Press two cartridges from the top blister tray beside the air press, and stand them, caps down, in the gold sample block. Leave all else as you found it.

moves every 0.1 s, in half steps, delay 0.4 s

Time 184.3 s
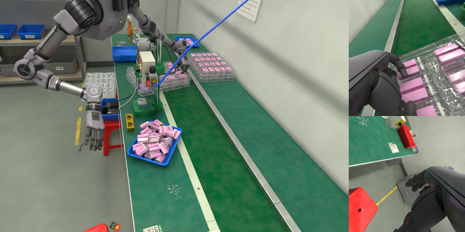C538 R420685432470590467556488418096t515488623i526605624m505606625r484606622l460602603e342625483 L528708665477597488442497581028t516483608i524424609m505457574r489460566l473462560e463626668

hold
L500502500
L500502500
hold
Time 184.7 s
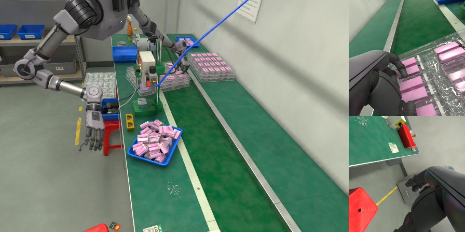C538 R420685432470590467556488418096t515488623i526605624m505606625r484606622l460602603e342625483 L528710665477597487442497581028t516483608i524424609m505457574r489460566l473462560e465626667

hold
Lt499499500
Lt500495500i500504500
Lt500493500i500505500
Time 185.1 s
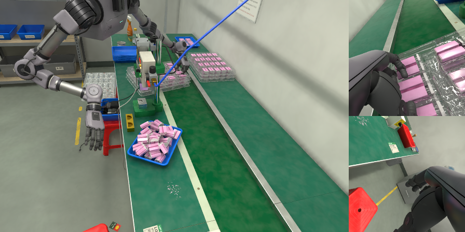C538 R420685432470590467556488418096t515488623i526605624m505606625r484606622l460602603e342625483 L529710665477597488442497581028t516483608i524424609m505457574r489460566l473462560e465626666

hold
Lt500499500i500501500
L500502500t500499499i500503499m500500499r500500499l500500499
Lt500497499i500504499m500500497r500500497l500500497
L498502499
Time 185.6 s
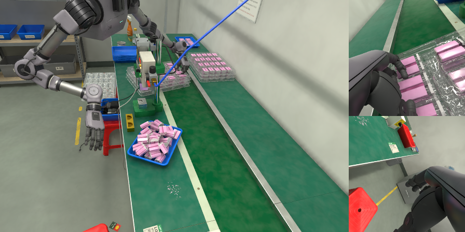C538 R420685432470590467556488418096t515488623i526605624m505606625r484606622l460602603e342625483 L528710665477597488442497581024t516480608i523427609m505457574r489460566l473462560e465626666

Lt500495499i500504499m500500497r500500497l500500497
L498504499m500500497r500500497l500500498
Lm500500497l500500498
Lm500500497r500500497l500500498
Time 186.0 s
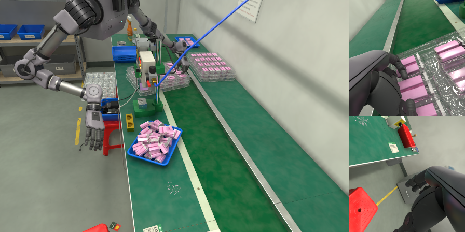C538 R420685432470590467556488418096t515488623i526605624m505606625r484606622l460602603e342625483 L529710665477597488442497581023t516480608i523428609m505456572r489460564l473462558e465626666

L498502499
Lm500500497r500499498l500499498
hold
hold
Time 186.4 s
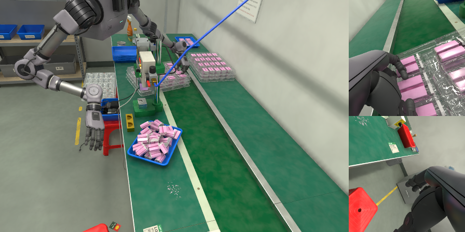C538 R420685432470590467556488418096t515488623i526605624m505606625r484606622l460602603e342625483 L529710665477597488442497581023t516480608i523428609m505456569r489460561l473462555e465626666

Lm500499499r500499499l500499499
hold
hold
L498498499
